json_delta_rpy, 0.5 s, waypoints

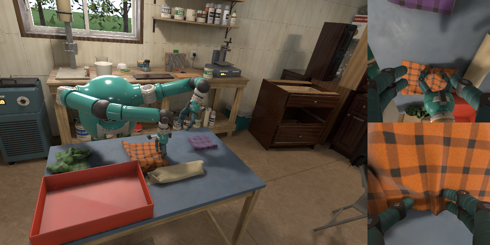R 476 206 19, -10 0 -100, -99 4 10, 47, tips 0 -32 144, 12 30 145, -12 34 146. L 447 345 164, 1 -37 -93, 100 2 0, 67, tips 0 43 146, 12 -41 147, -12 -41 147. Base. Camera 1330 -113 689, -79 40 -46, 40 91 11

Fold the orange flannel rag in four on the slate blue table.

{"right": {"position": {"x": -0.8, "y": 0.2, "z": -0.4}, "rotation": {"roll": 0.1, "pitch": 0.4, "yaw": 0.0}, "grip": 0.64, "thumb": {"thumb_x": 0.0, "thumb_y": -20.4, "thumb_z": 1.3}, "index": {"index_x": 0.0, "index_y": 13.8, "index_z": 0.8}, "middle": {"middle_x": 0.0, "middle_y": 10.2, "middle_z": 0.3}}, "left": {"position": {"x": 0.0, "y": 0.4, "z": 0.1}, "rotation": {"roll": 0.1, "pitch": 0.1, "yaw": 0.0}, "thumb": {"thumb_x": 0.0, "thumb_y": 0.3, "thumb_z": 0.0}, "index": {"index_x": 0.0, "index_y": -0.4, "index_z": 0.0}, "middle": {"middle_x": 0.0, "middle_y": -0.4, "middle_z": 0.0}}, "base": {"forward": 0.0, "left": 0.2, "turn_left": 0.0}}
